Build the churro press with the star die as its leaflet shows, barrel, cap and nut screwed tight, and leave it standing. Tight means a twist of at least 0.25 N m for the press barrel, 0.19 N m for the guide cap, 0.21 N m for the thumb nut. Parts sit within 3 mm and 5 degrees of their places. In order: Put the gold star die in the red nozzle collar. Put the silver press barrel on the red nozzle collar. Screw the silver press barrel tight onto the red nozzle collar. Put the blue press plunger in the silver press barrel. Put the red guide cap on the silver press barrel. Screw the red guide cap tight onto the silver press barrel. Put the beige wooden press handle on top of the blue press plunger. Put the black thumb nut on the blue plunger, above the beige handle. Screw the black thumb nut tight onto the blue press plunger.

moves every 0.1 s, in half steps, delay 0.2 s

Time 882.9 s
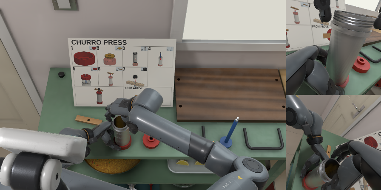C556 R483761398501600500406501533069t517504624i527589625m506589625r487540567e568700331 L482795398570569482474501403064t517493624i527413625m506412625r486457556e388741315

R496496499498398502500 Li499517499m499517497
R496496499498398502500 Lt504467495i499517499m499516497
R496498499498400500500 Lt504469495i499515499m499515497
R496498501498402500500 Lt503472496i500514499m499514498
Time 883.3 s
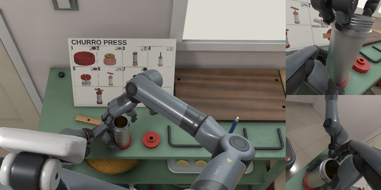C556 R483761398500600501409500459069t517504624i527589625m506589625r487540567e554697344 L482795398570569482474501403063t517493624i527413625m506412625r486457556e388741315

R498498500498418500500 Lt503473497i500513499m499513498
R498498498500438498500 Lt503474497i500513499m499512498
R500500498500466498500 Lt503475497i500512499m499512498
R500500500500488500500 Lt503476498i500512500m499511499
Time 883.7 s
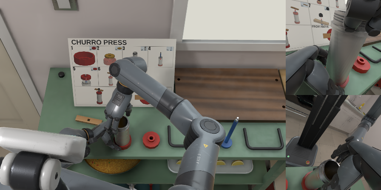C556 R483761398499600500452499412069t517504624i527589625m506589625r487540567e539694352 L482795398570569482474501403064t517493624i527413624m506412625r486457556e388741315

R500500500500498500500 Lt503477498i500512500m499511499
Li500512500m499511499
R500500500t500502500i500497500m500497500 Lt503475497i500513500m499512498
Rt500508500i499491500m500492500 Lt503469495i500516499m499515497
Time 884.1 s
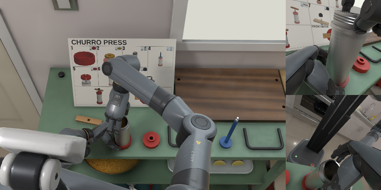C556 R483760398500600500461500408069t517504624i527589625m506589625r487540567e537694352 L482795398570569482474501403064t517493624i527413624m506412625r486457556e388741315

R500500500500502500500t500511500i499488500m500488500 Lt503467495i499517499m499516497
R500500500500506500500t500511500i500495500m500495500e506494501 Li499517499m499516497
R500500500500510500500t500497500i500495500m500495500 Lt503468495i500516499m499515497
R500500500500522500500t500506500i500497500m500498499r500500499 Lt504470496i500515499m499514498
